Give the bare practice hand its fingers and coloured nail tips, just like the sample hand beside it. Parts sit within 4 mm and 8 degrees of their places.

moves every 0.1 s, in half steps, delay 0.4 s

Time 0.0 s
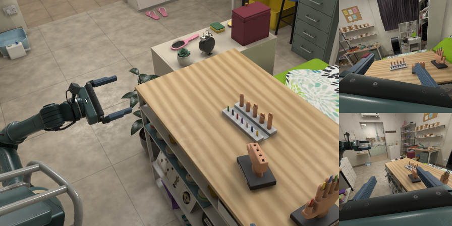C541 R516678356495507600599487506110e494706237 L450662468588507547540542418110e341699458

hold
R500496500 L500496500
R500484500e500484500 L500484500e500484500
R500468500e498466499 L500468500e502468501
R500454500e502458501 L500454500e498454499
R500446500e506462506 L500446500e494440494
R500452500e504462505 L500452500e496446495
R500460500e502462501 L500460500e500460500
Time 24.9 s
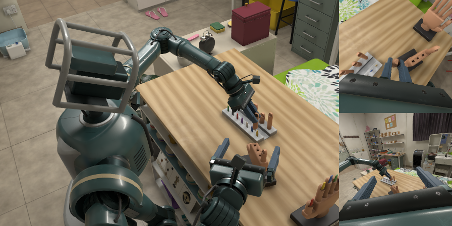C541 R535654396545507589589487456110e458682303 L561724490549580466442501418018e477673560

L493512468498536499500
L496516486498516499500
hold
hold
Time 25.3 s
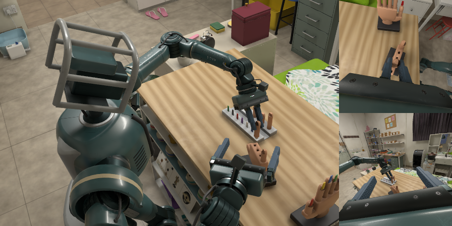C541 R536654395545507589589487456110e458682303 L557719472516581443403500474018e490675550

hold
hold
hold
hold
L503500479501500498500
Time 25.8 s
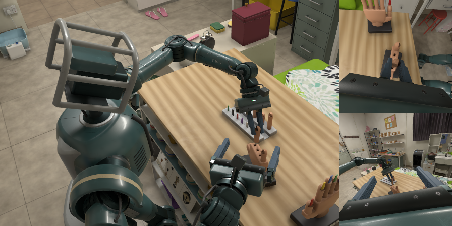C541 R535654396545507589589487456110e458682303 L557721471512580442402500481018e491677549

L509500457
L511506451
L508512458
L504514477
L502514492
L500514500
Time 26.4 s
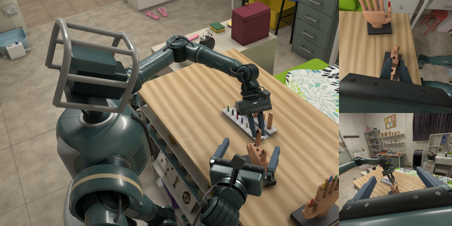C541 R535654396545507589589487456110e458682303 L558721465512581442402501481018e495676545

L500514500
L499512502
L499510502
L501508503
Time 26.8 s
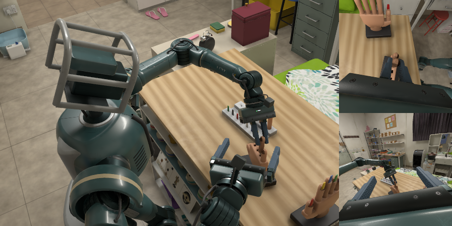C541 R535654396545507589589487456110e458682303 L559725460513580442402501481018e497678543

L500508500e501494498
L500506500
hold
hold
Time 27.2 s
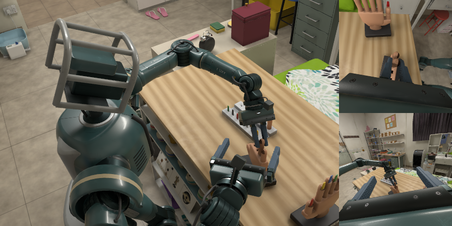C541 R535654395545507589589487456110e458682303 L559727460513580442402501481018e497679543

L500504500
L500510500500500500512
hold
hold
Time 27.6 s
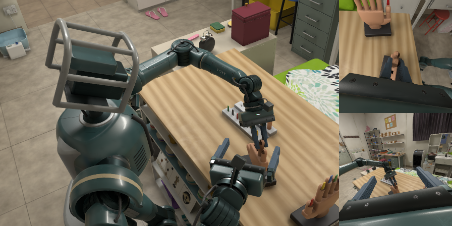C541 R535654396545507589589487456110e458681303 L559728460512580442402501481018e497678543

hold
L500496500
L500478500
L501458505500500500506
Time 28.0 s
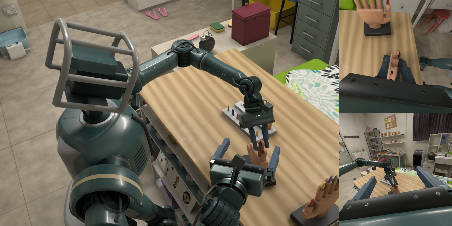C541 R535654396545507589589487456110e458681303 L559729460512580442402501481030e497679543

L510456529500496500500
L523472555500492500500
L530498576500488500500
L532520587500486500500
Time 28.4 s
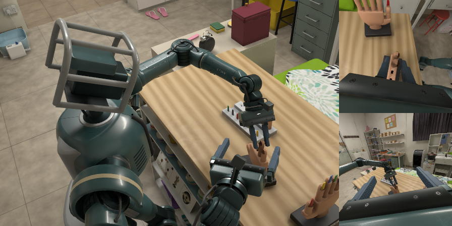C541 R535654396545507589589487456110e458681303 L559725461513580442402501481031e497677543

L533530589500484500500
L535530590500484500500
L537530591500486500500
L535532590500486500500
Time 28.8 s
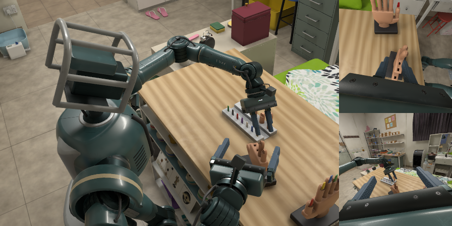C541 R535654396545507589589487456110e458681303 L565723476517580443404501473036e492678548

L535532590500484500500e490508508
L535530590500484500500
L532526587500486500500
L530528578500486500500
